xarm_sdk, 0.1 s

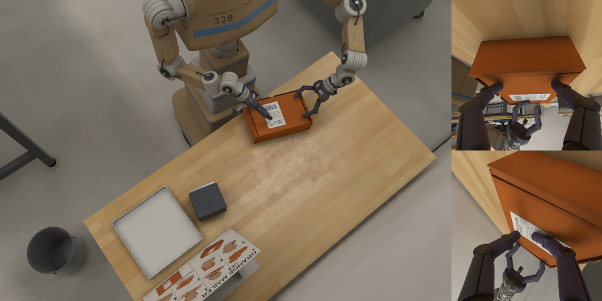R 410 -18 98, 59 49 -64, -79 19 -58, 17, tips 0 -18 146, 0 15 146. L 436 134 90, -13 -61 -78, 97 -23 2, 80, tips 0 49 145, 0 -48 146. Base. Camera 934 -560 1613, -29 19 -94, 49 87 3
right.set_servo_cartesian([409.9, -17.9, 97.8, -138.2, 30.2, -79.2])
right.set_gripper_position(117)
right.move_thumb(0.0, -18.5, 146.3)
right.move_index(0.0, 15.4, 146.2)
left.set_servo_cartesian([436.0, 133.6, 90.0, 178.6, 38.3, 75.8])
left.set_gripper_position(539)
left.move_thumb(0.0, 48.9, 145.4)
left.move_index(0.0, -47.6, 146.3)
base.move(0.0, 0.0, 0.0)

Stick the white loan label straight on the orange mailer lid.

right.set_servo_cartesian([382.1, -11.7, 92.6, -138.6, 29.9, -79.2])
right.set_gripper_position(230)
right.move_index(0.0, 32.9, 150.2)
left.set_servo_cartesian([434.2, 134.2, 83.8, 180.0, 37.9, 76.8])
left.set_gripper_position(556)
left.move_thumb(0.0, 49.6, 146.3)
left.move_index(0.0, -48.2, 146.6)
